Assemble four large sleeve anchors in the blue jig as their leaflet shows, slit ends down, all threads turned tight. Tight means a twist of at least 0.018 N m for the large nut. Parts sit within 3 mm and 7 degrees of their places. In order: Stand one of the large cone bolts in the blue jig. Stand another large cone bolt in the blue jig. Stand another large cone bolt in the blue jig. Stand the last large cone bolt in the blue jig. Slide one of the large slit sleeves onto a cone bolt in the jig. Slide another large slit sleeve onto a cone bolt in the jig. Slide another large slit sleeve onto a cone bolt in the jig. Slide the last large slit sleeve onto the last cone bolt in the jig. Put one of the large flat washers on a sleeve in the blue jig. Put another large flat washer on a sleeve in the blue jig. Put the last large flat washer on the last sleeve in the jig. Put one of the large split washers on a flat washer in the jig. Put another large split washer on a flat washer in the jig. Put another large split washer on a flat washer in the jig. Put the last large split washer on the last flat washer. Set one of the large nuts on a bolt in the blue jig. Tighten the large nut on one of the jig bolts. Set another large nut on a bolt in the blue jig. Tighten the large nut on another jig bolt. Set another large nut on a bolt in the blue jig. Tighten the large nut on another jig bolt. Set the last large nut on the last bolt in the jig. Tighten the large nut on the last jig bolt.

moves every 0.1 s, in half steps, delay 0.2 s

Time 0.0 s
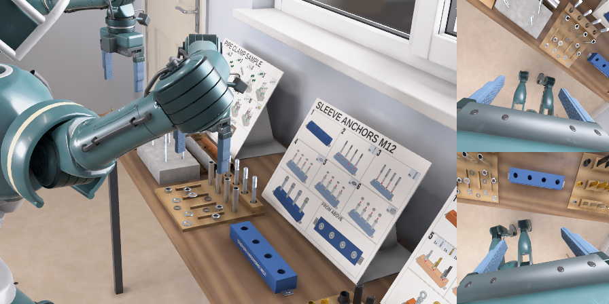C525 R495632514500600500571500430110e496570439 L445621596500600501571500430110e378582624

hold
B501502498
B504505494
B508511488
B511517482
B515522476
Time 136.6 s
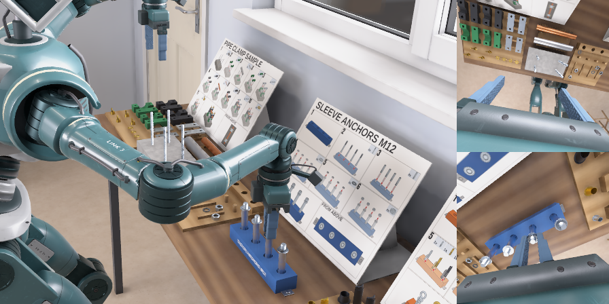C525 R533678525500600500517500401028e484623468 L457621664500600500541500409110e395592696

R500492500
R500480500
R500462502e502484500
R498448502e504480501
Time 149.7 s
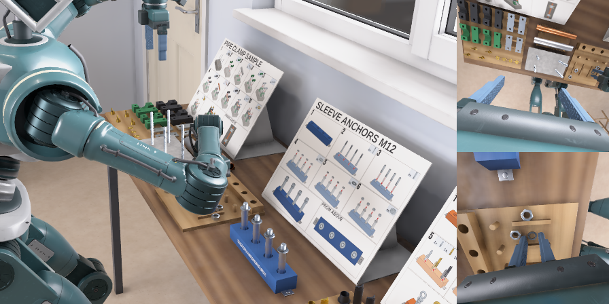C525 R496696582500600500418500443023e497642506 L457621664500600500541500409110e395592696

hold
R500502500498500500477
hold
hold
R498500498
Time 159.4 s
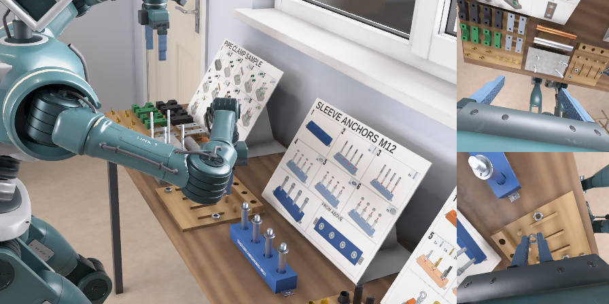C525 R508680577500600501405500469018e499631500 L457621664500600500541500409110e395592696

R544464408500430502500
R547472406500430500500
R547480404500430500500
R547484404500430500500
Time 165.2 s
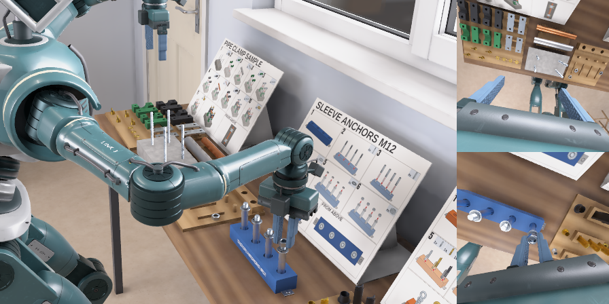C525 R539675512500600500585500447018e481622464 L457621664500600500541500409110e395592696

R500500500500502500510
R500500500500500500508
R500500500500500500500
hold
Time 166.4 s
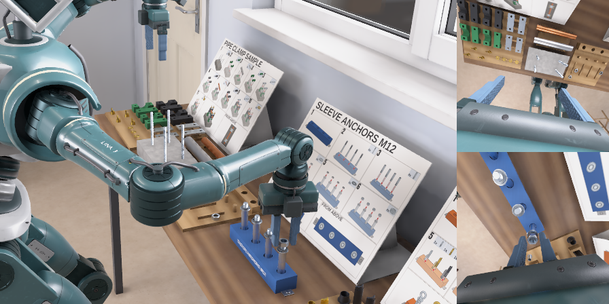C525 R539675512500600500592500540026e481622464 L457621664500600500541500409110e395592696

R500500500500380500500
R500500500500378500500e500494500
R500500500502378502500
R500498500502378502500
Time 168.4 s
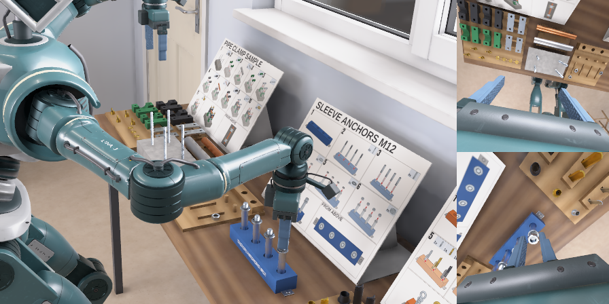C525 R539674512500600500493500400026e481621464 L457621664500600500541500409110e395592696

hold
R500500500500502500474
hold
hold
hold
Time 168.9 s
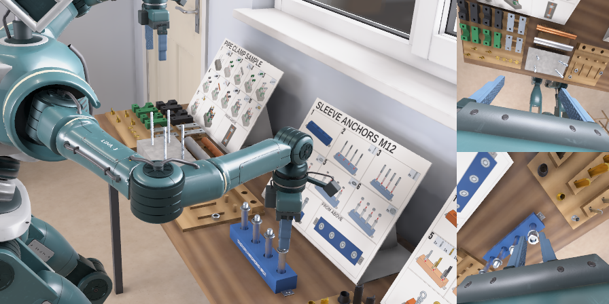C525 R539674512500600500496500400022e481621464 L457621664500600500541500409110e395592696

R500500500500508500500
R500500500500548500500
R500500500500592500500
R500500500498614500500
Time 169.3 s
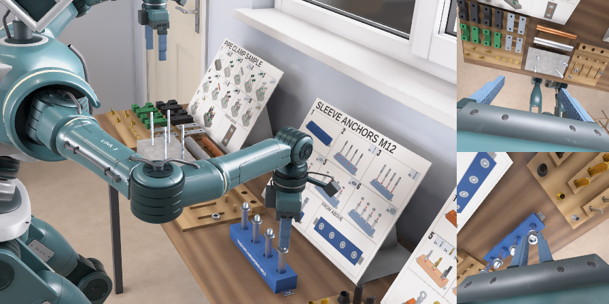C525 R539674512500600500490500401018e481621464 L457621664500600500541500409110e395592696

R500500500498620500500e500496500
R500500500500620500500
R500500498500620500500
R500500500500622500500
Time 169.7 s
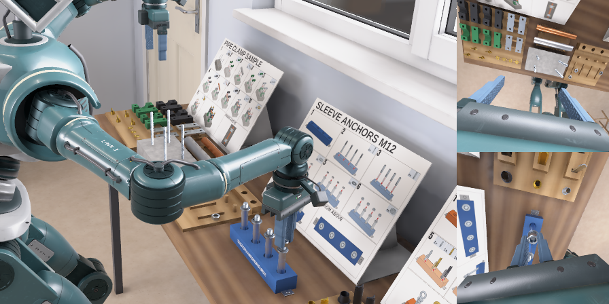C525 R539674512500600500421500439018e481621464 L457621664500600500541500409110e395592696

R500500500498622500500
R500500500498622500500
R500500500498620500500
R500500500500620500500
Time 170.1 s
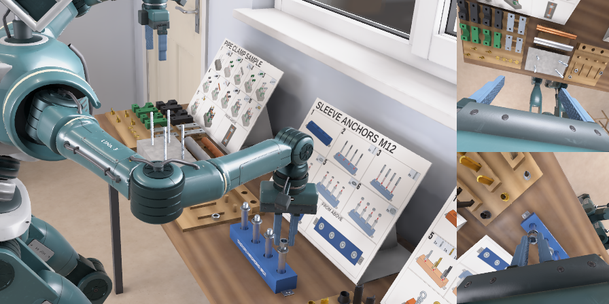C525 R539674512500600500402500522018e481621464 L457621664500600500541500409110e395592696

R500502500500622500500
R500502500498622500500e500498500
R500502500498620500500
R500502500498620500500
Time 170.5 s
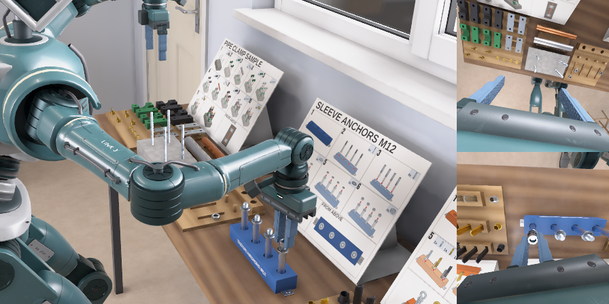C525 R539674512500600500454500589018e481622464 L457621664500600500541500409110e395592696

R498502500500622500500
R500502500500622500500
R500502500498622500500
R500502502498622500500
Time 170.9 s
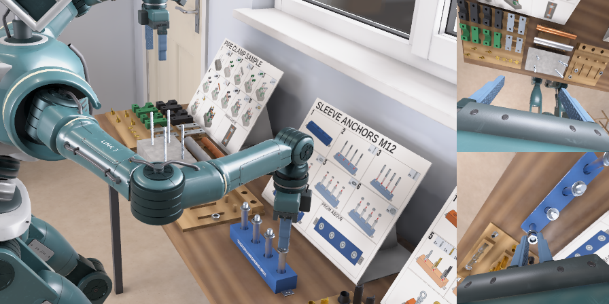C525 R539675512500600500538500592018e481622464 L457621664500600500541500409110e395592696

R500502500498620500500e500498500
R500502500500620500500
R500502500500622500500
R500502500498622500500
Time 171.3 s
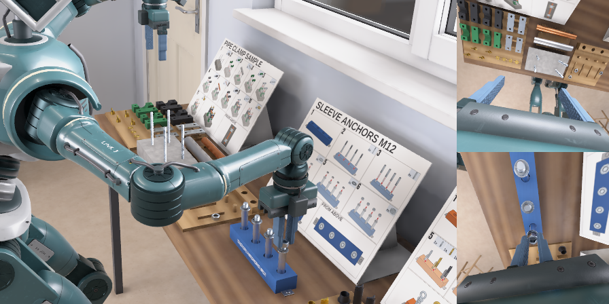C525 R539675512500600500595500531018e481622464 L457621664500600500541500409110e394591696

R500502500498612500500
R500502500500572500500
R500502500500530500500
hold
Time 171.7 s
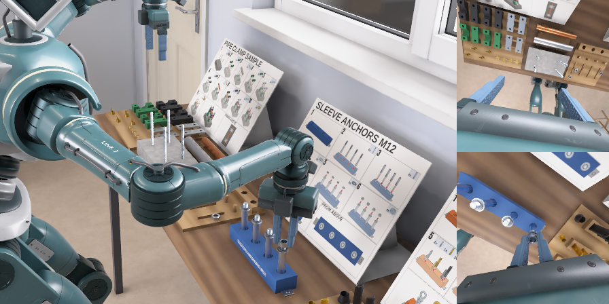C525 R539675512500600500587500451018e481623464 L457621664500600500541500409110e394591696

hold
R500502500500498500510
R500502500500498500508
hold
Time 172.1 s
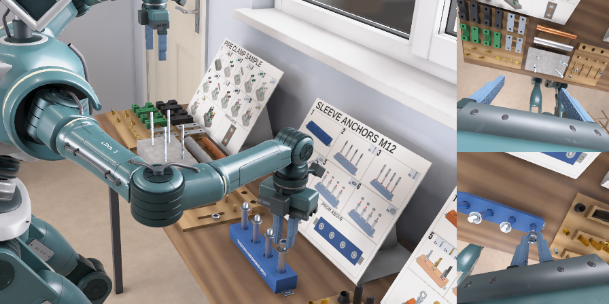C525 R539675512500600500584500446020e481623464 L457621664500600500541500409110e394591696

hold
R500498500500492500500
R500498500500452500500
R500500500502406500500
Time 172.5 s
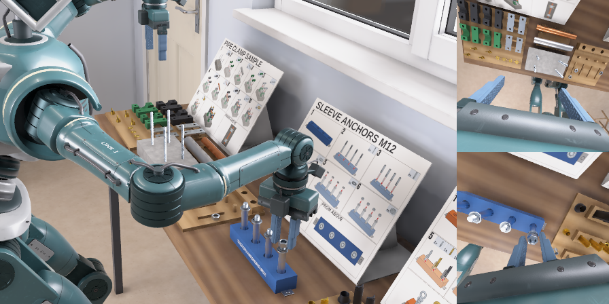C525 R539675512500600500585500447026e481623464 L457621664500600500541500409110e394591696

R500500500502382500500
R500500500500378500500e500492498
R500500500500380500500
R500500500502378500500
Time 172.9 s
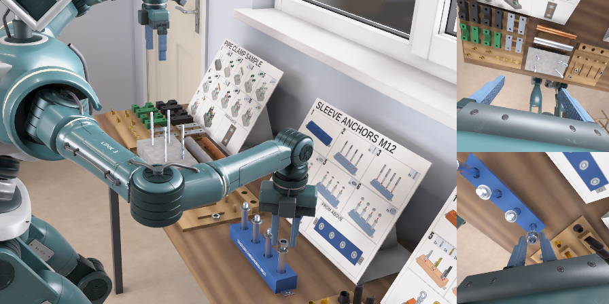C525 R539675512500600500600500509026e481622464 L457621664500600500541500409110e395592696

R500500500502378500500
R500500500500378500500
R500500500500378500500
R500500500500378500500
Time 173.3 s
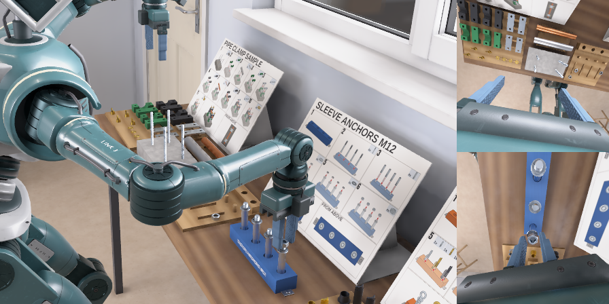C525 R539675512500600500557500582026e481622464 L457621664500600500541500409110e395592696

R500500500502380500500
R500500500502378502500
R500500500500380502500
R500500500500380500500e502490500
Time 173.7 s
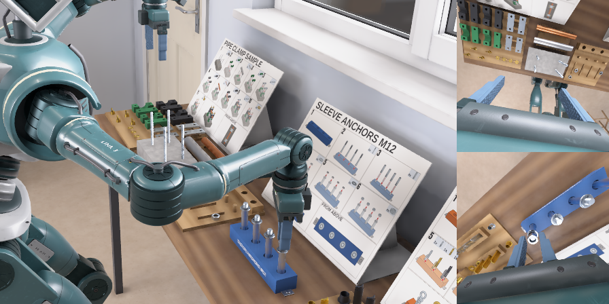C525 R539675512500600500473500596026e481622464 L457621664500600500541500409110e395592696

R500500500502378500500
R502498500502378500500
R500500500500380500500
R500500500500380500500
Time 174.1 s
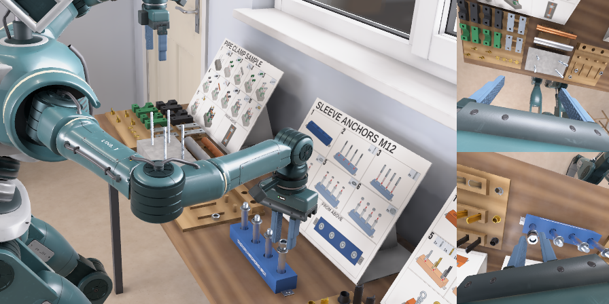C525 R539675512500600500409500541026e481621464 L457621664500600500541500409110e395592696

R500500500500378502500
R500500500502380502500
R500500500502380500500
R500500500502378500500
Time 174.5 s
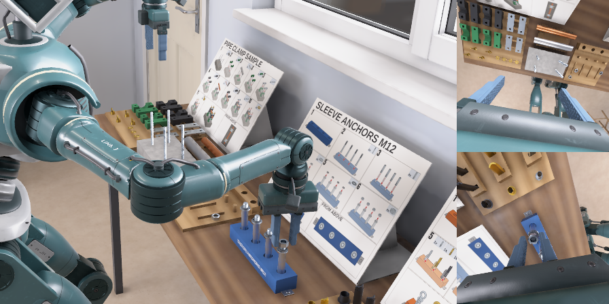C525 R539675512500600500410500457026e481621464 L457621664500600500541500409110e395592696

R500500500500378500500
R500500500500386500500
R500500500500428500500
R500500500500472500500
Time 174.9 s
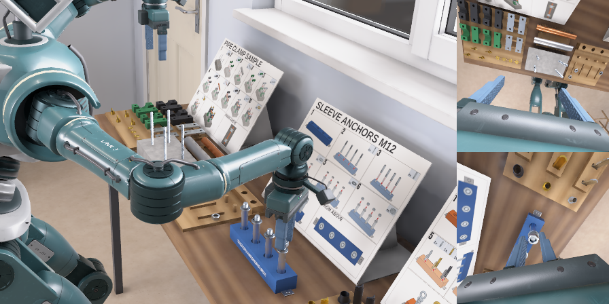C525 R539675512500600500475500403026e481621464 L457621664500600500541500409110e395592696

R500500500
hold
R500500500500502500474
hold
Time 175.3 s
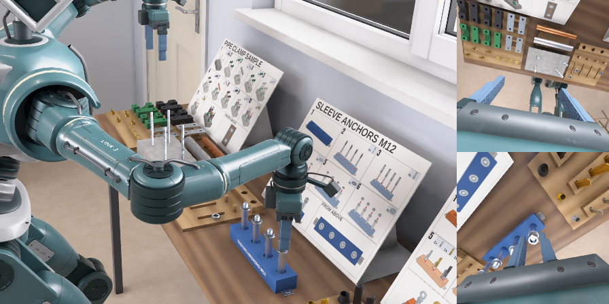C525 R539675512500600500497500400026e481621464 L457621664500600500541500409110e395592696

R500500500500500500500
hold
R500500500500508500500
R500500500500548500500
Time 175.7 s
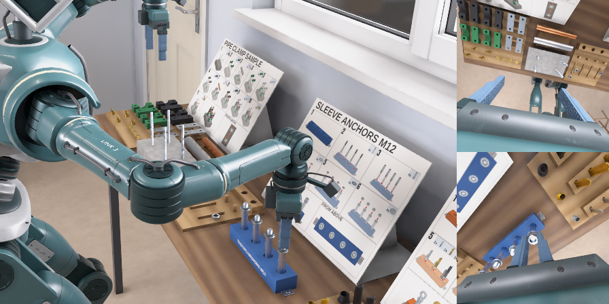C525 R539675512500600500496500400018e481621464 L457621664500600500541500409110e395592696

R500500500500592500500e500496500
R500500500500614500500
R500500500498620500500
R500500500498622500500
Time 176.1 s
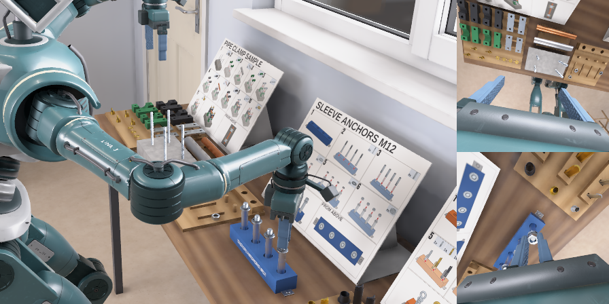C525 R539675512500600500454500411018e481621464 L457621664500600500541500409110e395591696

R500500500500622500500
R500500500500620500500
R500500500500622500500
R500500500498620500500
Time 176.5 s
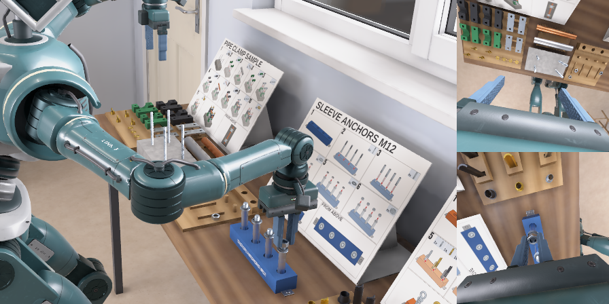C525 R539675512500600500402500478018e481621464 L457621664500600500541500409110e395592696

R500500500498622500500e500492498
R500500500500620498500
R500500500500622498500
R498502500500622500500
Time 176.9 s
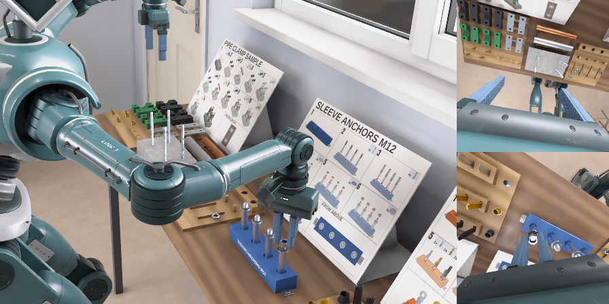C525 R539675512500600500420500560018e481621464 L457621664500600500541500409110e395592696

R500502500498622500500
R500502500498622500500
R500502500500620500500
R500502500500620500500
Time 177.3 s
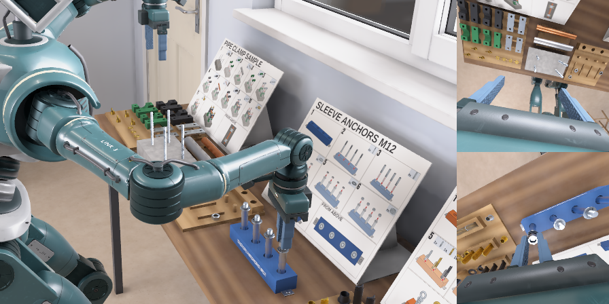C525 R539675512500600500495500600018e481621464 L457621664500600500541500409110e395592696

R500502500500622500500
R500502500498622500500
R500502500498622500500
R500502500500620500500
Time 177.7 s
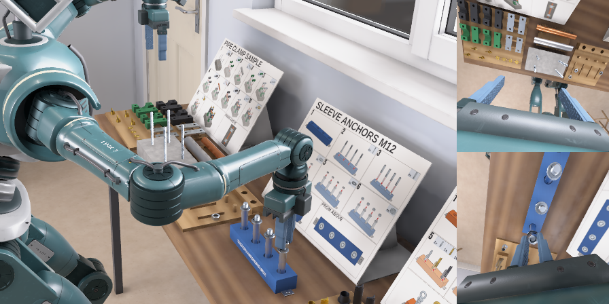C525 R539675512500600500573500568018e481622464 L457621664500600500541500409110e395592696

R500502498500622500500
R500502498498622500500
R500502500498614500500e500496500
R500502500498572500500
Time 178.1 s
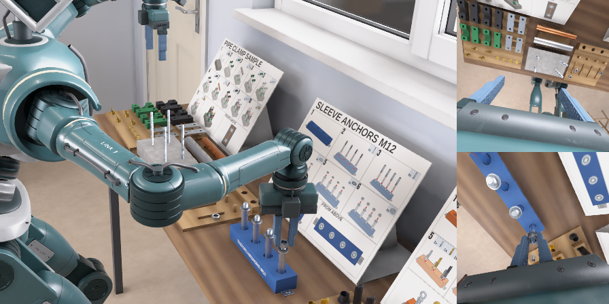C525 R539675512500600500599500487018e481623464 L457621664500600500541500409110e395592696

R500502500500528500500
hold
hold
R500502500500500500510
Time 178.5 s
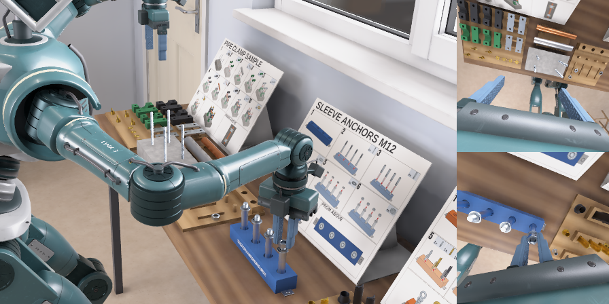C525 R539675512500600500585500447018e481622464 L457621664500600500541500409110e395592696

R500502500500500500508
hold
hold
R500498500500492500500
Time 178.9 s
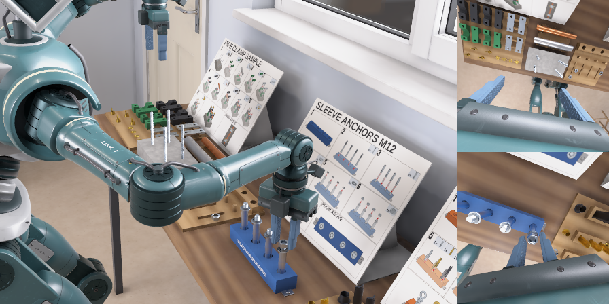C525 R539675512500600500585500447026e481622464 L457621664500600500541500409110e395592696

R500498500500452500500
R500500500500406500500
R500500500500382500500
R500500500500378502500
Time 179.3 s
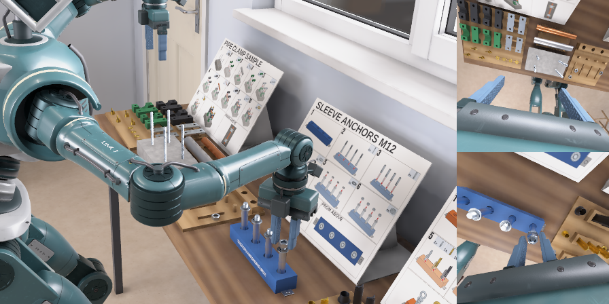C525 R539675512500600500594500467026e481622464 L457621664500600500541500409110e395592696

R500500500500378502500
R500500500502378500500
R500500500502380500500
R500500500502380500500
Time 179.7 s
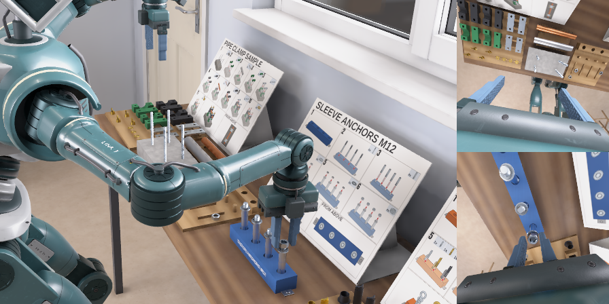C525 R539675512500600500586500551026e481622464 L457621664500600500541500409110e395592696

R500500500500378500500
R500500500500378500500e500490498
R500500500500378500500
R500498500502380500500
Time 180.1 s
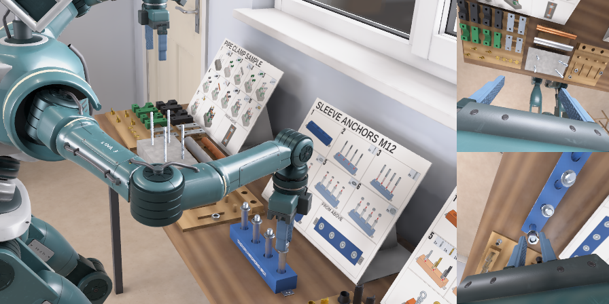C525 R539675512500600500516500599026e481622464 L457621664500600500541500409110e395592696

R500500500500380502500
R500500500500378500500
R500500500502378500500
R500500498502380500500
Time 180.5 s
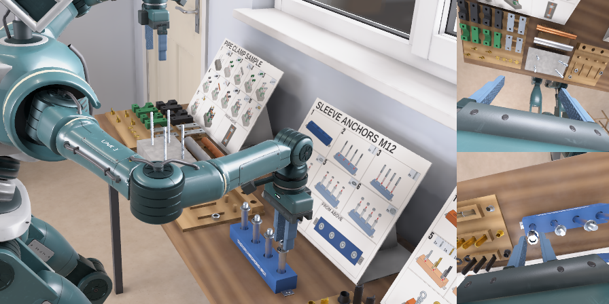C525 R539675512500600500435500576026e481621464 L457621664500600500541500409110e395592696

R500500498500378500500
R500500500500378500500
R500500500500378502500
R500500500500378502500
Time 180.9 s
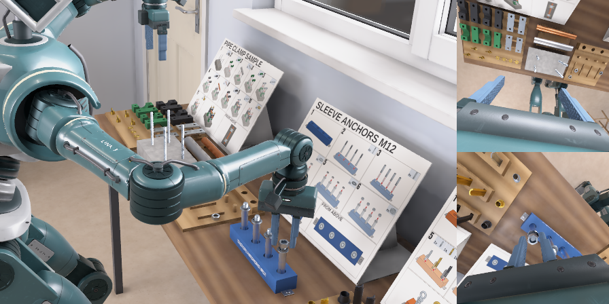C525 R539675512500600500400500499026e481621464 L457621664500600500541500409110e395592696

R500500500502380500500
R500500502502380500500e500490498
R500498500500378500500
R500498500500386500500
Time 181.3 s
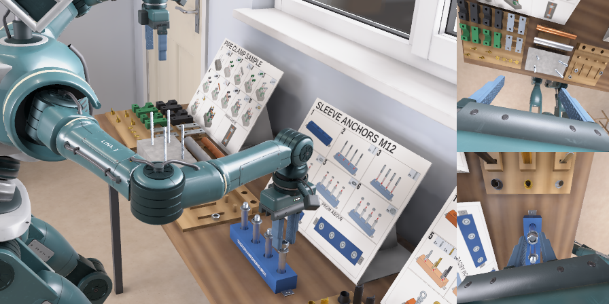C525 R539675512500600500436500423026e481621464 L457621664500600500541500409110e395592696

R500500500500426500500
hold
hold
hold
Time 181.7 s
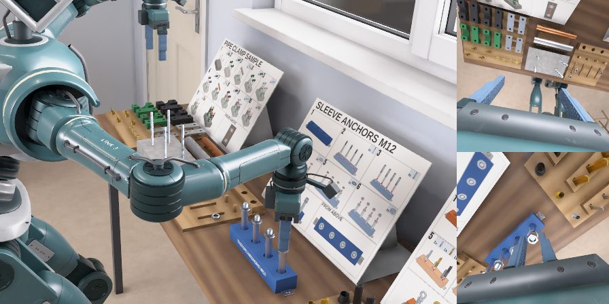C525 R539675512500600500497500400026e481620464 L457621664500600500541500409110e395592696

R500500500500500500474
hold
hold
hold
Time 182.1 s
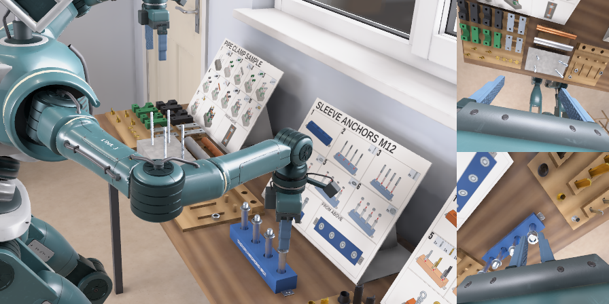C525 R539675512500600500497500400019e481620464 L457621664500600500541500409110e395592696

R500500500500526500500
R500500500500572500500
R500500500500606500500
R500500500500620500500
